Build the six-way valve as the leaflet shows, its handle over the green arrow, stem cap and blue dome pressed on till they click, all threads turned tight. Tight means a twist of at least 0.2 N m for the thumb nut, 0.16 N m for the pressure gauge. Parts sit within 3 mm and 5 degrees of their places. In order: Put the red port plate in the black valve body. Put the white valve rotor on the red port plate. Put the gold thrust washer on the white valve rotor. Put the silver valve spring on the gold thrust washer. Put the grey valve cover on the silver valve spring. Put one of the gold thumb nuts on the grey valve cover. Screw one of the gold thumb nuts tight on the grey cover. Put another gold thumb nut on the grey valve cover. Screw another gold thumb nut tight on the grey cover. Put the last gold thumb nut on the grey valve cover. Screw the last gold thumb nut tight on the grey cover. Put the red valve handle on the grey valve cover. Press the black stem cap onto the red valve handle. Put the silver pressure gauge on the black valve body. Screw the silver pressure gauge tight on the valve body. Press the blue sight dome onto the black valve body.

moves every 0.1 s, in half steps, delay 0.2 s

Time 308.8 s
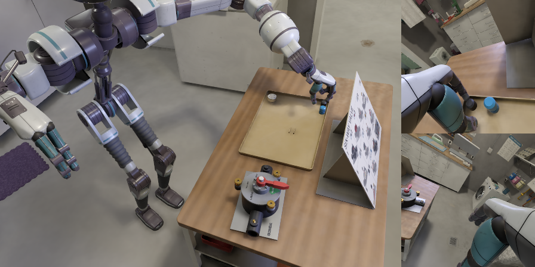C544 R399627370500600500578500437119t521486652i530630654m506630655e277626393 L611740535500600501402501480025t521473653i522410655m509446593e528641621

L479500496
hold
hold
hold
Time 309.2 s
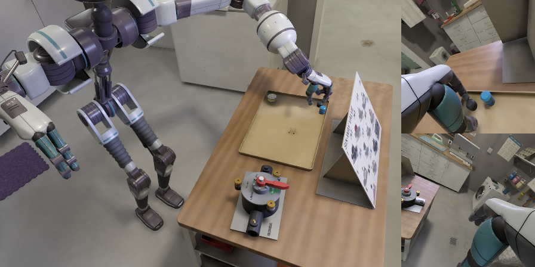C544 R399627370500600500578500437119t521486652i530630654m506630655e277626393 L607740534500600500402501480025t521473653i522410655m509446593e527640622

hold
L507500499t500499500i500502500
L513502500t500496499i500506499m500500499
L515506501t501493499i501508499m500500496
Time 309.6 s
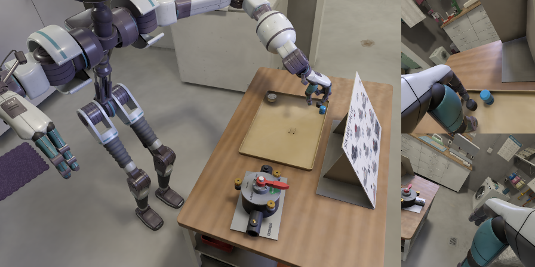C544 R399627370500600500578500437119t521486652i530630654m506630655e277626393 L606740534500600501402500480025t521473653i522411655m509446593e527640622

L512510502t500493499i501508499
L508512502t500501501i500497501m500500502
L506512501i499495501m500500503
L504512502i499494501
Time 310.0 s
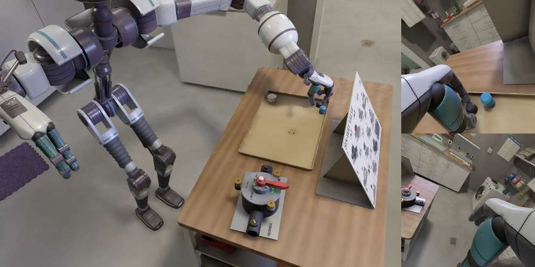C544 R399627370500600500578500437119t521486652i530630654m506630655e277626393 L609741534500600501402500480014t522467652i523419654m509446589e528641621

L504510502t500502500m500500501
L502508501i500499500
hold
hold
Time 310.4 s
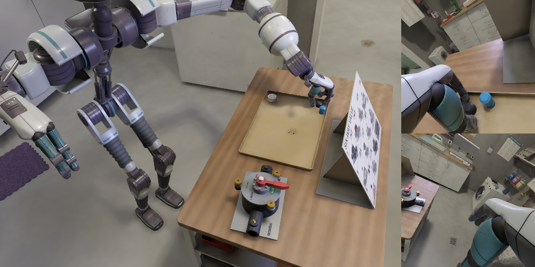C544 R399627370500600500578500437119t521486652i530630654m506630655e277626393 L610744534500600501402500480021t522471653i522412655m509446592e528642620

Li500500499
Lt500498500i500503499
Lt500495500i501506500
Li500504500
L500500500t500496500i501504500
Lt500496500i501506500
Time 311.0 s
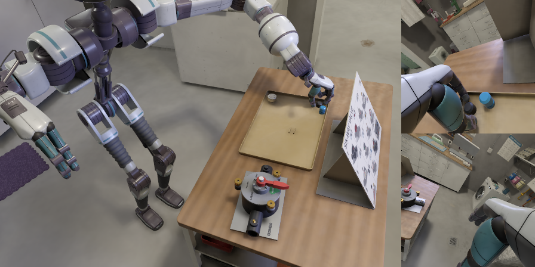C544 R399627370500600500578500437119t521486652i530630654m506630655e277626393 L610744534500600501402500480019t522469653i522414655m509446593e528642620

hold
Lt500497500i500505500
Lt499496500i500506500
Lt499500500i500502499
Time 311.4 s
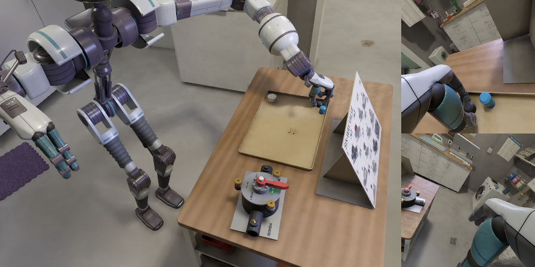C544 R399627370500600500578500437119t521486652i530630654m506630655e277626393 L610744534500600501402500480012t522464653i523419655m509446593e528642620

Lt500495499i501508498m500500498
Lt501488497i502513496m500501496
Lt502484495i503516495
Lm500500496
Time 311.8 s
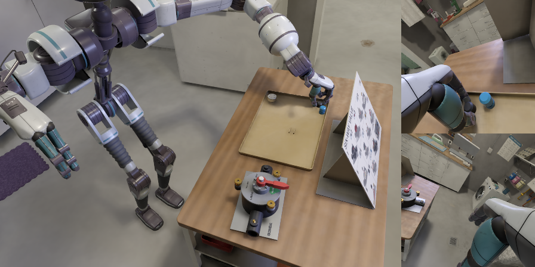C544 R399627370500600500578500437119t521486652i530630654m506630655e277626393 L610744534500600501402500480010t521463653i523421655m509446592e528642620

Lt502484495i502516495m500500496
Lm500500496
Lm500500496
Lm500500496
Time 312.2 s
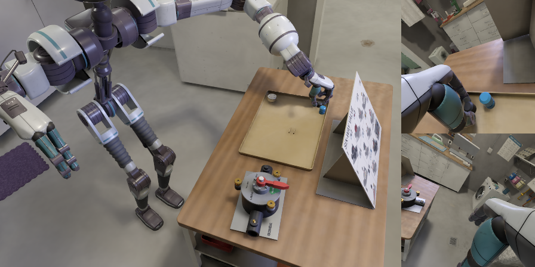C544 R399627370500600500578500437119t521486652i530630654m506630655e277626393 L610744534500600501402500480008t521462653i524422655m509446587e528642620

L500498500
L500488500m500500496
L499472497
L494454490500502500500
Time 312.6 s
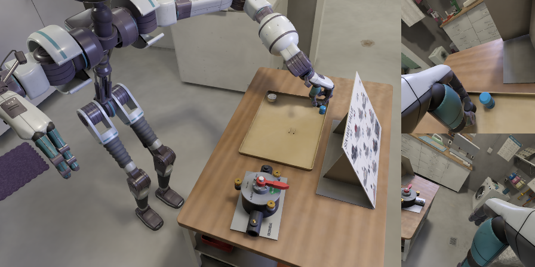C544 R399627370500600500578500437119t521486652i530630654m506630655e277626393 L610744534500600501402500480008t521462653i523422654m509446583e528642620

L487444482500504500500m500498498
L481448472500506500500e501480503
L475462462500506500500
L463476445501510503500
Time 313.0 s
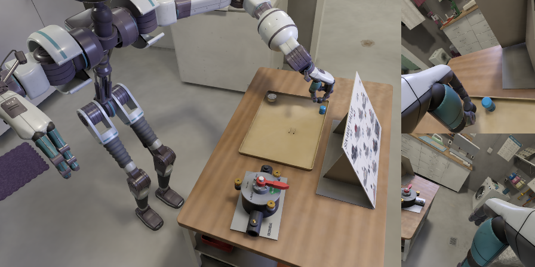C544 R399627370500600500578500437119t521486652i530630654m506630655e277626393 L608734532501600500402501482009t521462653i523422654m509445579e527640622

L454478429501512503500
L444480417500516500500e515492467
L440480412500516500500
L439476409500516500500
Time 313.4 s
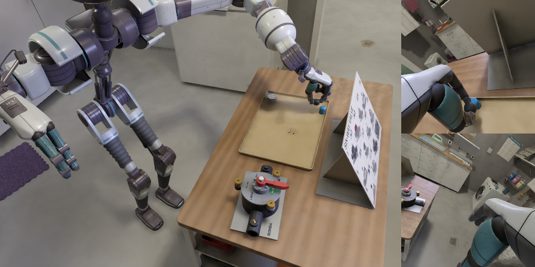C544 R399627370500600500578500437119t521486652i530630654m506630655e277627393 L600729520500600501401500489009t521462653i523422654m509444578e529638619

L438480411502516501500e519498451
L437478409500516500500e519490451
L439478409499516502500e519490447
L439480409499516502500e518494444
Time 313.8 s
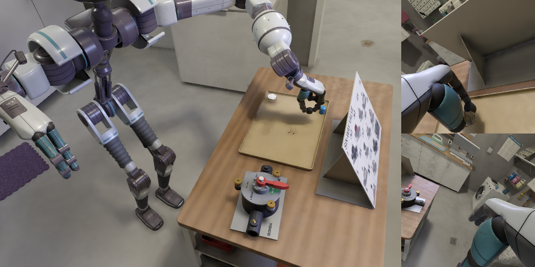C544 R399627370500600500578500437119t521486652i530630654m506630655e277626393 L588724501501600501400501501009t521462653i523422654m509444578e533637610

L440474408500516500500e517492441
L437476409500518500500e516490434
L438478411500518500500e515492433
L439478409499516502500e513494432
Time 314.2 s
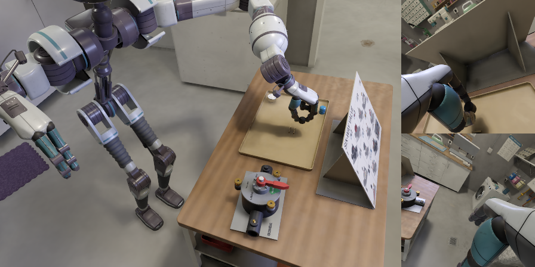C544 R399626370500600500578500437119t521486652i530630654m506630655e277627393 L577720484501600500401501511009t521462653i523422654m509444578e537635599

L439478409499516502500e511494427
L439476409500516500500e509492426
L438478411500516500500e508492425
L437478409500516500500e505492421
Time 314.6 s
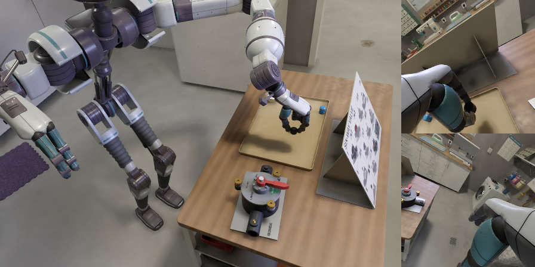C544 R399627370500600500578500437119t521486652i530630654m506630655e277626393 L563715463500600500403500524009t521462653i523422654m509444578e540633585

L439478409500518500500e502490422
L439476409500518500500e499490420
L439478409499516502500e496492417
L439478409499516502500t503484496e493490418
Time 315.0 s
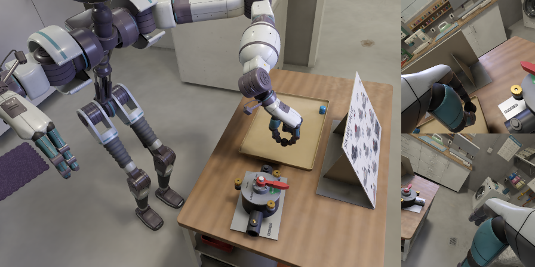C544 R399627370500600500578500437119t521486652i530630654m506630655e277627393 L551710444501600501407500536009t521462653i523422654m509444578e541632568

L438478411500516500500e491492418
L439474409498516499500e486490418
L438478411498516499500e484492419
L445480419498516499500e483492428
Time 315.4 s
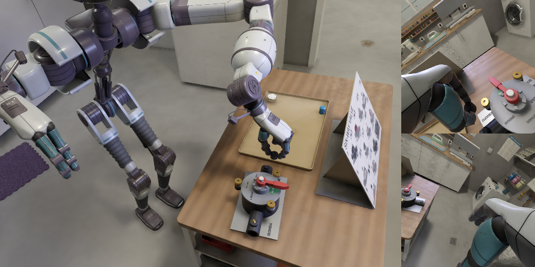C544 R399627370500600500578500437119t521486652i530630654m506630655e277627393 L538705426500600501411500546009t522462653i523422654m509444578e540630551

L453484430500514500500e484496435
L466486448500510500500e487496452
L477490466497506501500e491496470
L490494486e496498487
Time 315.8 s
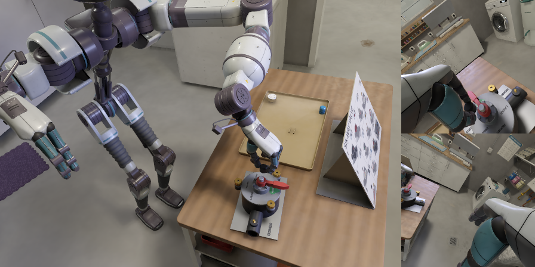C544 R399627370500600500578500437119t521486652i530630654m506630655e277626393 L528702410501600501416500555009t522463653i523422654m509444578e537628536

hold
L502500501500500500500
hold
L500502500
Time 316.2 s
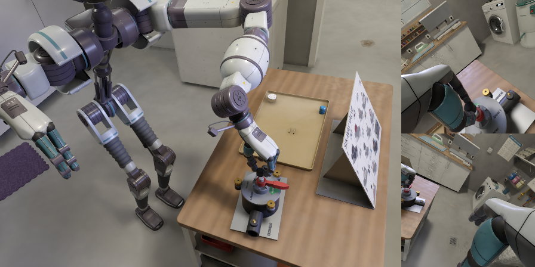C544 R399627370500600500578500437119t521486652i530630654m506630655e277627393 L526701407501600500417500556009t522463653i523422654m509444578e536628532

L502510501
L505520503
L507526504502500501500
L505526503
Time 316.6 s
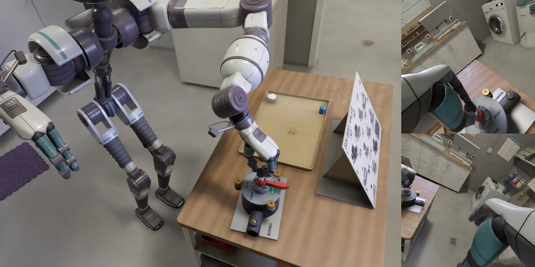C544 R399627370500600500578500437119t521486652i530630654m506630655e277627393 L526702406501600500417500556009t522463653i523422654m509444578e536628532

L502520501
L500518500
L498512499
L498512499
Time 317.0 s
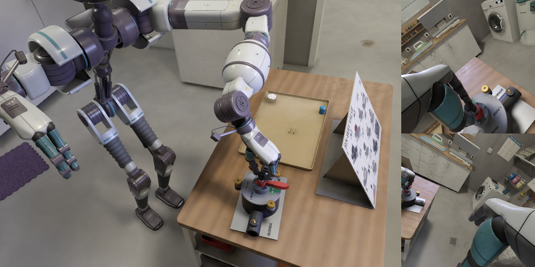C544 R399627370500600500578500437119t521486652i530630654m506630655e277627393 L527707407500600501417499556009t522463653i523422654m509444578e536631532

L500512500
L502512501
L500512500
L500512500
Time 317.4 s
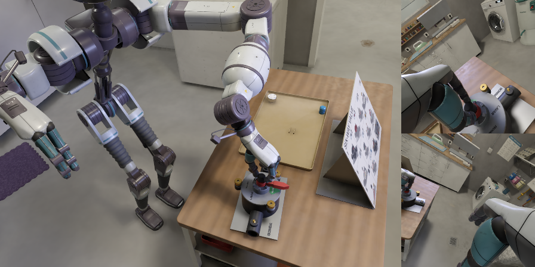C544 R399627370500600500578500437119t521486652i530630654m506630655e277627393 L527709407500600501418500557009t522463653i523422654m509444578e536632532

L500514500e499502497
L500518500e499502497
hold
hold
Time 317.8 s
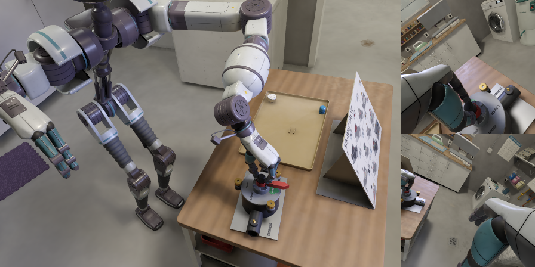C544 R399626371500600500578500437119t521486652i530630654m506630655e277627393 L527710407500600501418500557009t522462653i523422654m509444578e536633531

L502510501
L502504501
L502500501
L500494500
L500492500
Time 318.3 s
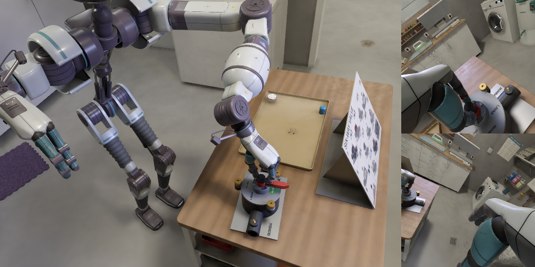C544 R399627370500600500578500437119t521486652i530630654m506630655e277627393 L527710407500600501418500557009t522463653i523422654m509444578e536633531

L500492500
L500492500
hold
hold
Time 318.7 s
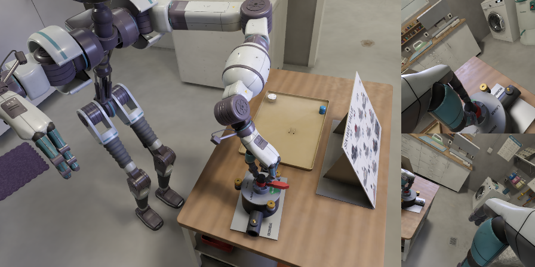C544 R399627370500600500578500437119t521486652i530630654m506630655e277627393 L527709407500600501417499556009t522463653i523422654m509444578e536632532

L500498500t501487496i501511497
L500500500t500495499i500504499
Lt500501500i500499500
L499496502
L501486503t500501500
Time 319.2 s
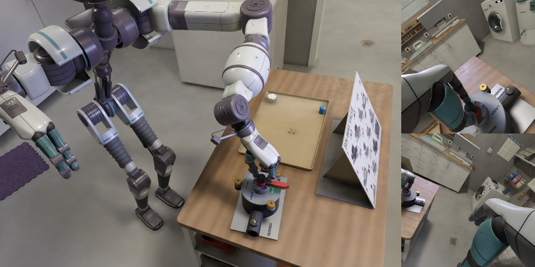C544 R399627370500600500578500437119t521486652i530630654m506630655e277627393 L527709407500600501417500556010t522463653i523422655m509444578e536632532

L501476507500498500500i500499500
L506474523500494500500t500503500i499497500e506482519
L508480545500490500500t500507500i499493500m500501504e509482534
L514496568500486500500t500510500i499490500m500502508e513492552
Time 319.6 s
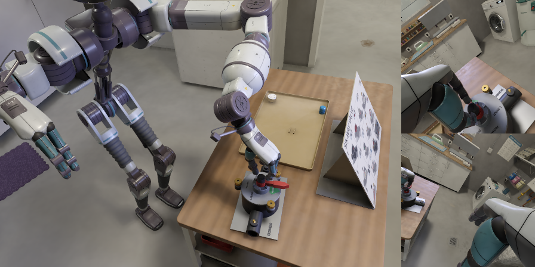C544 R399627370500600500578500437119t521486652i530630654m506630655e277627393 L527706408500600501417500556012t522465653i523420655m509444578e536631532

L520508583500482500500t500511500i499489500m500502509e516500565
L522520595502478501500t500509500i499490500m500501509e517508572
L523520602502476501500m500500506e515508575
L522520604502476501500m500499504e512506581
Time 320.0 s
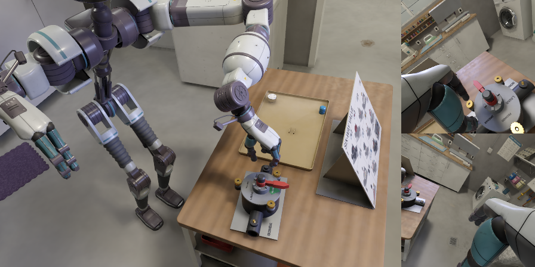C544 R399627370500600500578500437119t521486652i530630654m506630655e277626393 L529705420501600500412500548026t522474653i522410655m509446586e538629542

L521522606502476501500m500499502e509508582
L523520607502476501500e506508580
L523522607502476501500e503510581
L525518603503476499500m500500501e500508581
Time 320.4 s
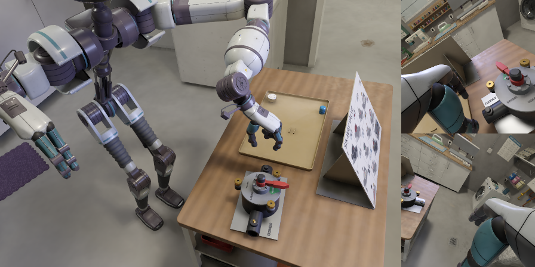C544 R399627370500600500578500437119t521486652i530630654m506630655e277626393 L534710444500600500405500531034t522480653i521404655m509446592e541631559

L524520605503478499500e497510584
L523522607502478501500e493508582
L524522605502476501500e491510586
L524518605500476500500e486508583
